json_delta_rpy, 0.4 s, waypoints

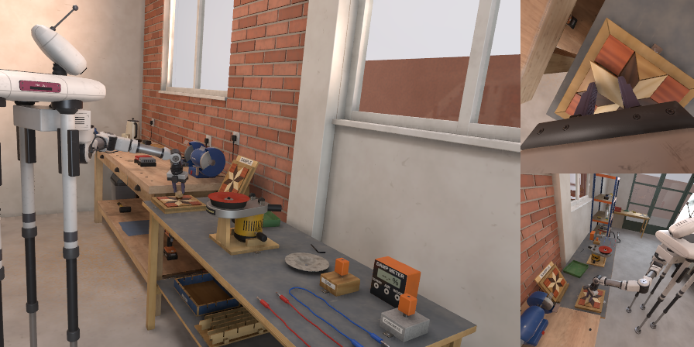R 907 56 77, 30 10 -95, 35 -94 1, 39. Base. Camera -714 -1530 646, 83 53 -19, 55 -83 9

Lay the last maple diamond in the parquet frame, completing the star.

{"arm": {"position": {"x": 0.3, "y": -1.6, "z": -18.3}, "grip": 0.26}, "base": {"forward": 0.0, "left": -0.1, "turn_left": 0.0}}
